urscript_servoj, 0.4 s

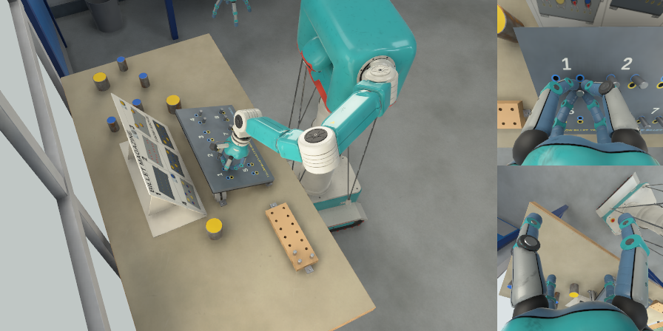R joints 58 101 -57 130 100 -80 -45, 322 -399 215, 0 0 -100, 0 100 0, 126, tips 0 -73 123, 72 0 123, 0 72 123, -72 0 123. L joints 85 58 -97 110 -114 63 44, 492 239 110, 34 6 -94, 77 -59 25, 11, tips 0 11 124, 11 0 124, 0 -14 123, -13 0 123. Torso joints 513. Base. Camera 625 998 1303, -14 -52 -84, -97 26 0
servoj([1.0113, 1.7560, -0.9971, 2.2658, 1.7413, -1.4043, -0.7906]) # right
rq_move(0) # right
set_thumb([0.000, -0.073, 0.123]) # right
set_index([0.072, 0.000, 0.123]) # right
set_middle([0.000, 0.072, 0.123]) # right
set_ring([-0.072, 0.000, 0.123]) # right
servoj([1.4793, 1.0099, -1.7002, 1.9252, -1.9975, 1.0939, 0.7607]) # left
rq_move(232) # left
set_thumb([0.000, 0.011, 0.124]) # left
set_index([0.011, 0.000, 0.124]) # left
set_middle([0.000, -0.014, 0.123]) # left
set_ring([-0.013, 0.000, 0.123]) # left
set_torso([0.513])
set_base([0.000, 0.000, 0.0000])

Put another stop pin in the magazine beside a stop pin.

servoj([1.4848, 1.0155, -1.6973, 1.9353, -1.9930, 1.0998, 0.7627]) # left
rq_move(208) # left
set_thumb([0.000, 0.018, 0.124]) # left
set_index([0.018, 0.000, 0.124]) # left
set_middle([0.000, -0.018, 0.123]) # left
set_ring([-0.017, 0.000, 0.123]) # left
set_base([0.000, 0.000, -0.0002])
